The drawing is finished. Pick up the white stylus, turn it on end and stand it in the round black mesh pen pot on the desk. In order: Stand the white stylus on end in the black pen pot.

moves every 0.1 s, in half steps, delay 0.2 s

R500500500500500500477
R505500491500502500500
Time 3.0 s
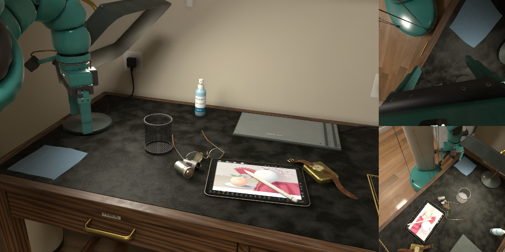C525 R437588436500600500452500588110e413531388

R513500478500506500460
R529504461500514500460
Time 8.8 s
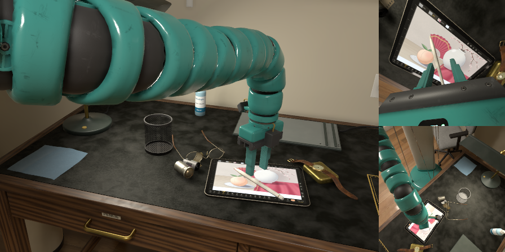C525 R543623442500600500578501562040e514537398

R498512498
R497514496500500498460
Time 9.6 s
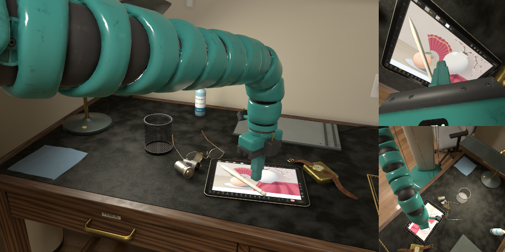C525 R543628441500600500578501562000e513540401

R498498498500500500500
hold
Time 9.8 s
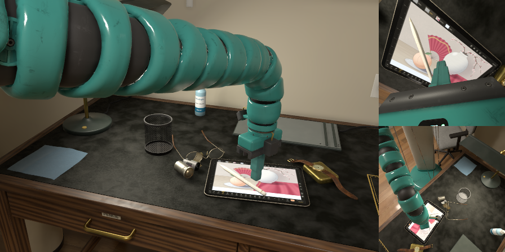C525 R542628442500600500578500562000e513540401

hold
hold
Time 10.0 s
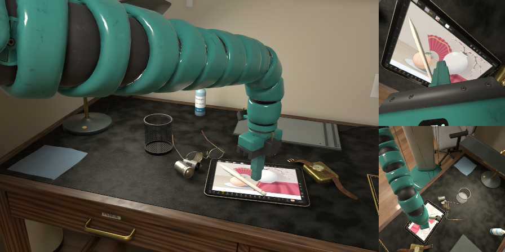C525 R543628442500600500578500562000e513540401

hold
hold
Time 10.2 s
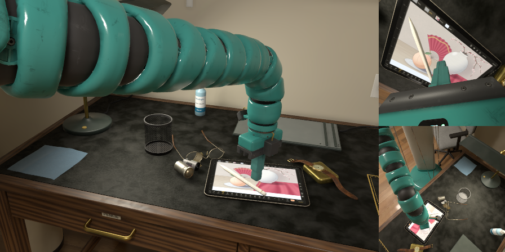C525 R543628442500600500578500562000e513540401

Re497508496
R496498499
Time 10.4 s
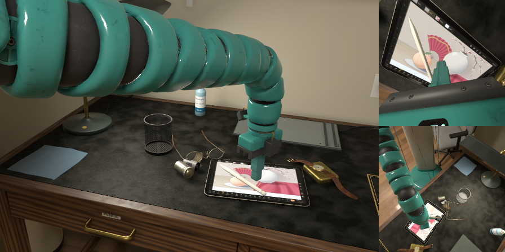C525 R543628442500600500578500562000e513540401

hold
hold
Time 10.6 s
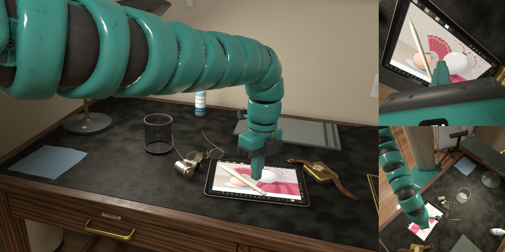C525 R543628442500600500578500562000e512540401

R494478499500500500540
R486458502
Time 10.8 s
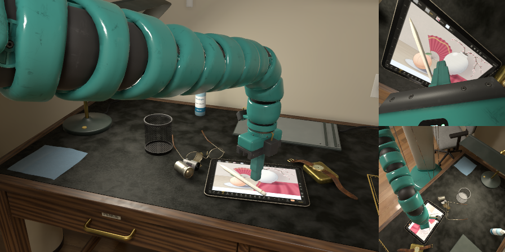C525 R542628442500600500578500562000e512541400

R471450510502502500500
R452460517
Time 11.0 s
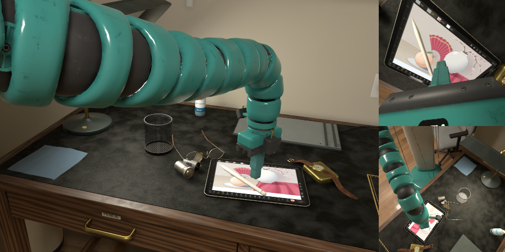C525 R542624442500600500578500562000e512542399

R439484523
R439514523498502500500
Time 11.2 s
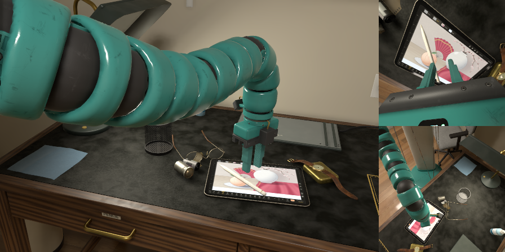C525 R538619443500600501579500561040e509546397

R454532517
R473540510
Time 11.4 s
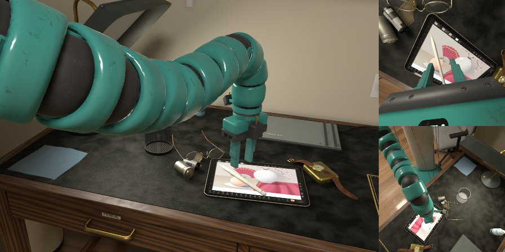C525 R531619445500600500579500561040e503548398

R486534504
R494520499
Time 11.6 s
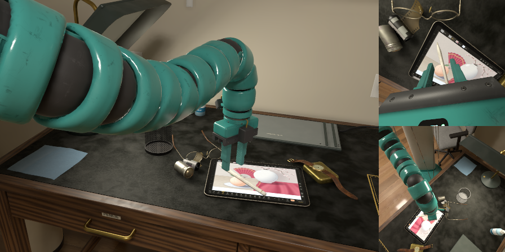C525 R527623447500600499580501561040e500549400

R498506500502502500500
hold
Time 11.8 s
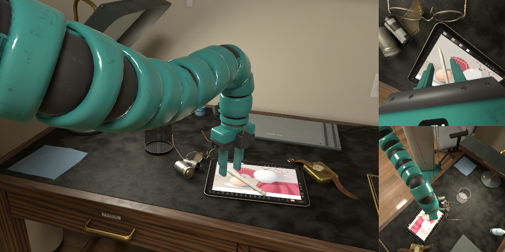C525 R526627447499600499579501561040e500550401

hold
R500498500500500500460
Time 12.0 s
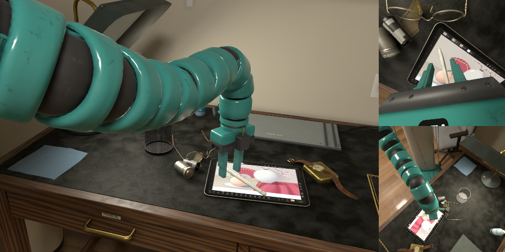C525 R526627447499600500580501560040e500551400

hold
hold
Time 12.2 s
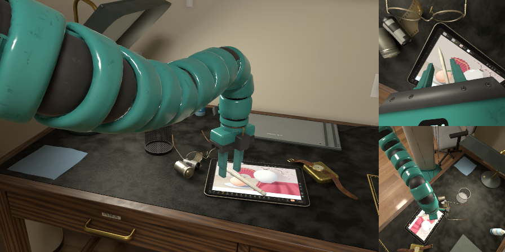C525 R526627447499600500580501560040e500551400

hold
hold
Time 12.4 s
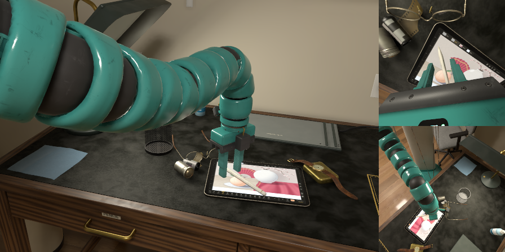C525 R526627447499600500580501560040e500551401

hold
hold
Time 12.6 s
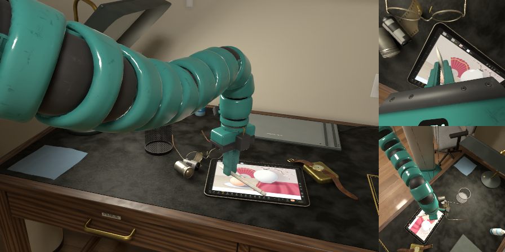C525 R526627447499600500580501560009e500551400

hold
hold
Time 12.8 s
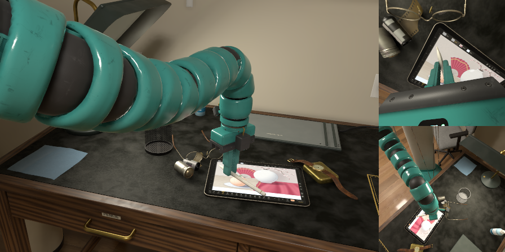C525 R526627447499600500580501560009e500551400

hold
R500500500
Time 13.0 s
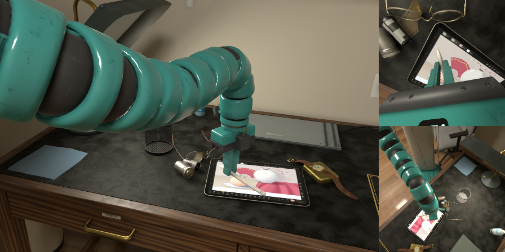C525 R526627447499600500580501560009e500551400

hold
hold
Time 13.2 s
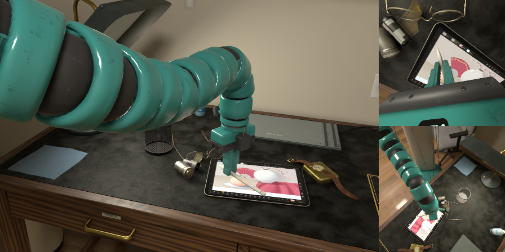C525 R526627447499600500580501560009e500551400

hold
R498488500
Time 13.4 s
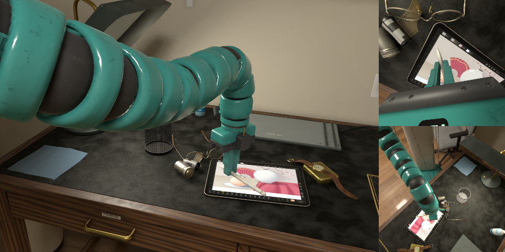C525 R527627447499600500580501560009e500550401

R496474503504500501500
R493452509511500504500
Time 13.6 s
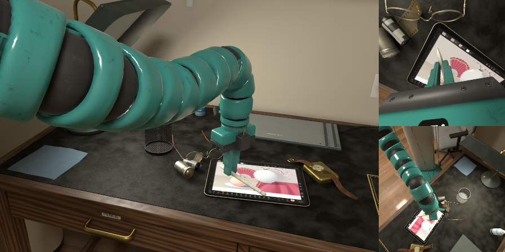C525 R527627447499600500580501560009e500550401

R485438510516502510500
R479428519522504515500
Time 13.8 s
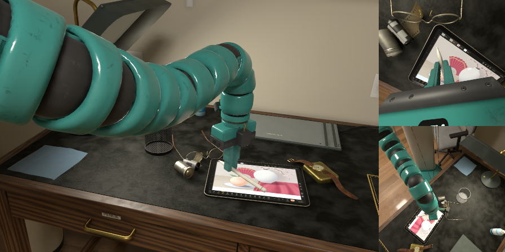C525 R526623448499600502580500560009e499551400

R474422526527504518500
R470422529529504520500
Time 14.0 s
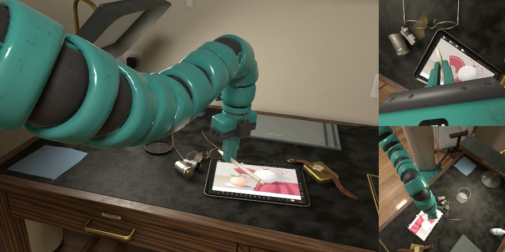C525 R525616449495599510581498559009e499552397

R462426532531504520500
R457430535531504520500
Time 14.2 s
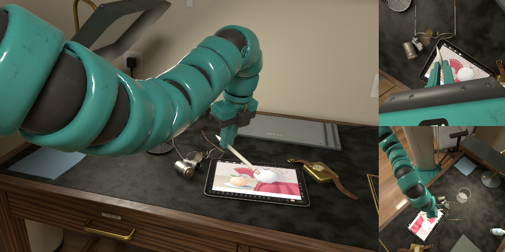C525 R522607452489597521582497557009e499551395

R453432537531504520500
R449436538529504520500
